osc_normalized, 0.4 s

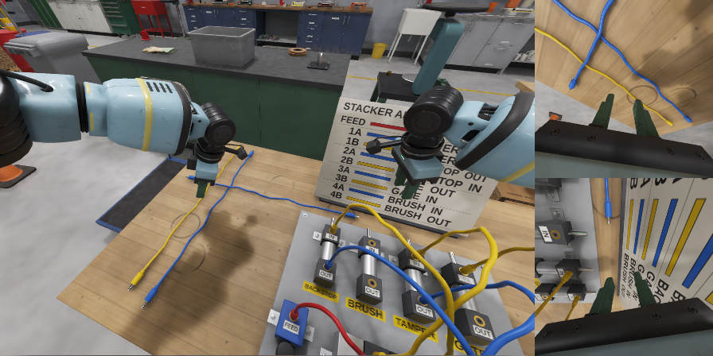R 520 -345 122, -2 -23 -97, 100 -6 -1, 34. L 558 187 80, -6 36 -93, -99 -16 0, 34. Base. Head 0 46. Camera 198 -1 493, 69 0 -72, 0 -100 0

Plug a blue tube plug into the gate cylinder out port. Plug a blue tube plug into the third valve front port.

[-0.001, 0.275, -0.132, -0.322, 0.032, -0.099, 0.37, 0.299, 0.205, -0.022, 0.326, 0.016, -0.280, 0.38, 0.000, 0.000, 0.000, 0.000, 0.000]
